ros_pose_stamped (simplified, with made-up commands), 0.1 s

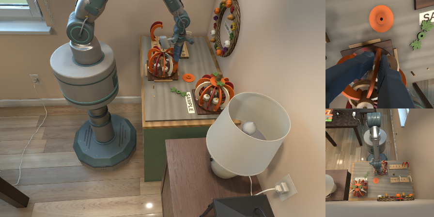R 533 32 965, 0 -1 -100, -49 -87 1, 13. Base. Camera 321 -987 1755, 10 63 -77, 99 -8 6
pose: {position: {x: 0.5332, y: 0.0316, z: 0.9653}, orientation: {x: 0.968, y: -0.253, z: 0.000, w: 0.008}}
gripper: {position: 0.0130}
base: {forward: 0.0000, left: 0.0000, turn_left: 0.000}

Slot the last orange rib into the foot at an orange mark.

pose: {position: {x: 0.5331, y: 0.0300, z: 0.9899}, orientation: {x: 0.968, y: -0.253, z: 0.000, w: 0.007}}
